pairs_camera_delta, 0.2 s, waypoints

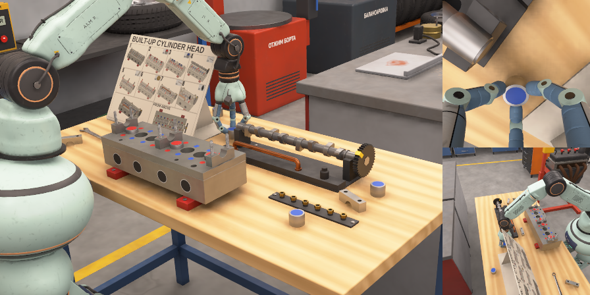R 33 -59 1782, 7 92 39, -82 -17 54, 29, tips 0 -23 146, 20 11 146, -18 10 146. Base. Camera 655, -6 -92 -38

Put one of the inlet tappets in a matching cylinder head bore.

position x=-2 y=-16 z=-8 rotation rx=+0.0 ry=-0.2 rz=-0.1 grip=-14 thumb thumb_x=+0 thumb_y=+18 thumb_z=-8 index index_x=-22 index_y=-12 index_z=-13 middle middle_x=+23 middle_y=-13 middle_z=-14
